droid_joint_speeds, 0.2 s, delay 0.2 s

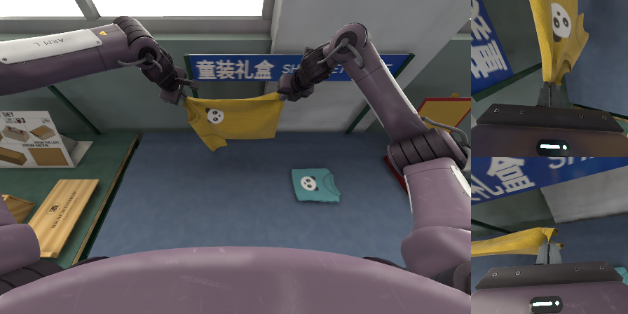R joints 73 36 -49 79 -81 -32 120, 685 -187 368, 56 14 -81, 0 -99 -17, 2. L joints 114 38 -114 86 -58 -7 30, 686 208 369, 58 0 -82, -78 31 -55, 3. Torso joints 859. Base. Head 0 54. Camera 131 0 740, 58 0 -82, 0 -100 0

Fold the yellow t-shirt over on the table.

[0.17, 0.29, -0.55, 0.40, 0.12, 0.34, 0.37, 1.00, -0.05, 0.25, -0.06, 0.50, 0.07, -0.31, 0.17, 0.96, -0.003, 0.000, 0.000, 0.00, 0.00, 0.00]
